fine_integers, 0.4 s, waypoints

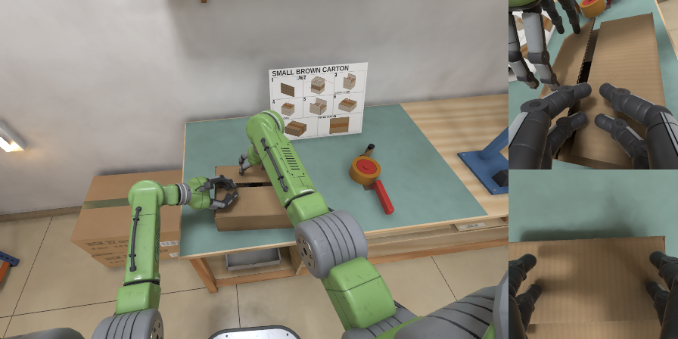R 628 -66 861, 28 -1 -96, -4 -100 0, 120, tips 19 -68 147, 18 68 147, -18 68 147, -18 -68 147. L 539 43 860, 35 -77 -53, -91 -14 -40, 8, tips 19 14 147, 18 -10 147, -18 -14 148, -18 10 145. Base. Head -4 52. Camera 108 -5 1519, 61 -4 -79, -7 -100 0
62823,-6610,86130,31019,-537,4395,12016,1869,-6804,14688,1842,6813,14727,-1842,6844,14666,-1842,-6815,14664,53878,4286,85993,17140,-18312,13126,752,1875,1359,14708,1842,-992,14739,-1842,-1420,14790,-1842,966,14494,0,0,0,-683,9054

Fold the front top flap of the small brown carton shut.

63769,-12772,93405,30976,-534,4679,9318,1867,-5651,14685,1842,5049,14702,-1842,4982,14698,-1842,-4959,14681,53958,7370,91939,17180,-17982,12584,10783,1876,6196,14659,1842,-6192,14639,-1842,-6458,14686,-1842,7175,14409,17,13,6,-680,9053
